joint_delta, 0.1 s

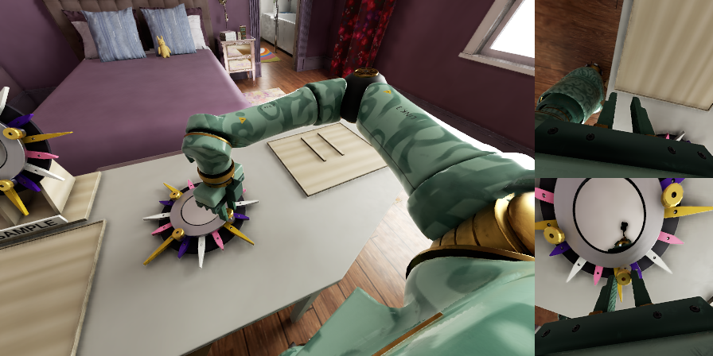R joints 108 37 -98 114 -123 100 -161, 484 -132 71, 0 0 -100, 45 -89 0, 24. L joints 98 67 -67 132 145 -130 7, 414 277 163, -1 0 -100, 96 -27 -1, 24. Torso joints 171. Base. Head -37 46. Camera 210 -48 468, 55 -42 -72, -60 -80 0

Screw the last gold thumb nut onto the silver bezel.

R499502499498499498497490 B500500500
